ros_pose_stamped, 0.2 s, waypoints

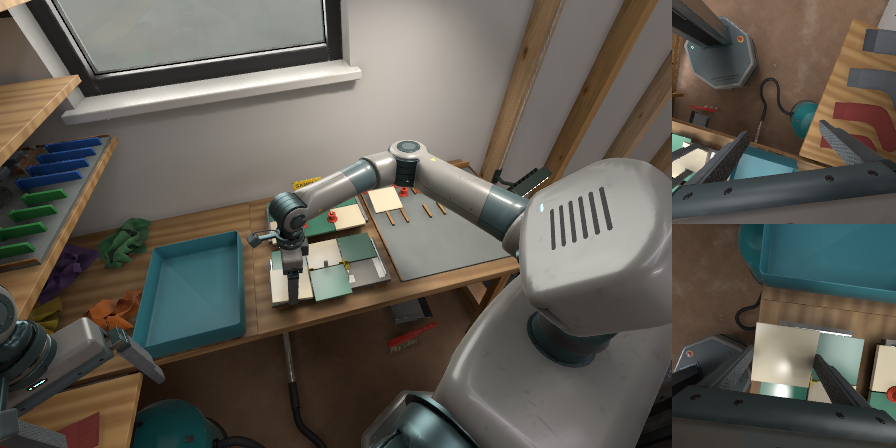R 575 92 103, 7 13 -99, 88 -47 0, 107. L 435 479 315, 0 0 -100, 0 100 0, 128. Base. Camera 88 289 817, 56 -43 -70, -65 -75 -6
right_pose: {position: {x: 0.5745, y: 0.0915, z: 0.1026}, orientation: {x: -0.856, y: -0.511, z: -0.065, w: 0.039}}
right_gripper: {position: 0.1073}
left_pose: {position: {x: 0.4349, y: 0.4794, z: 0.3149}, orientation: {x: -0.001, y: -1.000, z: 0.000, w: 0.001}}
left_gripper: {position: 0.1280}
base: {forward: 0.0000, left: 0.0000, turn_left: 0.000}

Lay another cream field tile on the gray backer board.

right_pose: {position: {x: 0.5752, y: 0.0910, z: 0.0776}, orientation: {x: -0.856, y: -0.511, z: -0.064, w: 0.039}}
right_gripper: {position: 0.0973}
left_pose: {position: {x: 0.4349, y: 0.4792, z: 0.3150}, orientation: {x: -0.001, y: -1.000, z: 0.000, w: 0.001}}
